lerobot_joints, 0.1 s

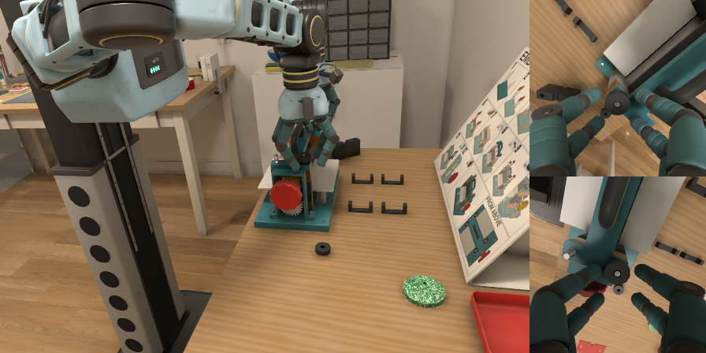R joints 109 35 -113 111 -79 73 -131, 426 -105 945, 0 0 -100, 93 37 0, 35, tips 19 -25 131, 19 26 131, -19 24 130, -19 -24 131. L joints 87 36 -89 112 -93 90 -58, 413 87 943, 0 -1 -100, -69 -73 1, 34, tips 18 25 131, 19 -25 131, -19 -23 131, -19 23 131. Torso joints 692. Base. Camera 546 -757 1257, -26 85 -46, 96 24 -10
{"right_j1.pos": 109.1, "right_j2.pos": 34.9, "right_j3.pos": -113.5, "right_j4.pos": 110.6, "right_j5.pos": -79.5, "right_j6.pos": 73.4, "right_j7.pos": -130.5, "right_grip.pos": 31, "right_thumb_x.pos": 18.7, "right_thumb_y.pos": -25.3, "right_thumb_z.pos": 131.1, "right_index_x.pos": 18.6, "right_index_y.pos": 25.9, "right_index_z.pos": 131.2, "right_middle_x.pos": -18.6, "right_middle_y.pos": 23.7, "right_middle_z.pos": 130.5, "right_ring_x.pos": -18.6, "right_ring_y.pos": -23.8, "right_ring_z.pos": 130.8, "left_j1.pos": 86.6, "left_j2.pos": 36.4, "left_j3.pos": -89.1, "left_j4.pos": 111.9, "left_j5.pos": -92.8, "left_j6.pos": 89.6, "left_j7.pos": -58.0, "left_grip.pos": 31, "left_thumb_x.pos": 18.4, "left_thumb_y.pos": 25.1, "left_thumb_z.pos": 131.0, "left_index_x.pos": 18.6, "left_index_y.pos": -25.3, "left_index_z.pos": 131.3, "left_middle_x.pos": -18.6, "left_middle_y.pos": -23.0, "left_middle_z.pos": 130.7, "left_ring_x.pos": -18.6, "left_ring_y.pos": 22.9, "left_ring_z.pos": 130.8, "t1.pos": 692.1, "forward.pos": 0.0, "left.pos": 0.0, "turn_left.pos": 0.0}

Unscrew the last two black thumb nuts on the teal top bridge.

{"right_j1.pos": 111.6, "right_j2.pos": 34.0, "right_j3.pos": -115.8, "right_j4.pos": 112.4, "right_j5.pos": -78.1, "right_j6.pos": 71.5, "right_j7.pos": -89.6, "right_grip.pos": 30, "right_thumb_x.pos": 18.7, "right_thumb_y.pos": -25.0, "right_thumb_z.pos": 131.0, "right_index_x.pos": 18.6, "right_index_y.pos": 25.6, "right_index_z.pos": 131.2, "right_middle_x.pos": -18.6, "right_middle_y.pos": 24.5, "right_middle_z.pos": 130.5, "right_ring_x.pos": -18.6, "right_ring_y.pos": -25.1, "right_ring_z.pos": 131.3, "left_j1.pos": 87.4, "left_j2.pos": 37.8, "left_j3.pos": -89.9, "left_j4.pos": 111.8, "left_j5.pos": -92.5, "left_j6.pos": 88.8, "left_j7.pos": -99.0, "left_grip.pos": 30, "left_thumb_x.pos": 18.3, "left_thumb_y.pos": 24.9, "left_thumb_z.pos": 131.0, "left_index_x.pos": 18.6, "left_index_y.pos": -24.8, "left_index_z.pos": 131.3, "left_middle_x.pos": -18.6, "left_middle_y.pos": -24.2, "left_middle_z.pos": 130.9, "left_ring_x.pos": -18.6, "left_ring_y.pos": 24.2, "left_ring_z.pos": 130.9, "t1.pos": 692.3, "forward.pos": 0.1, "left.pos": 0.1, "turn_left.pos": 0.0}
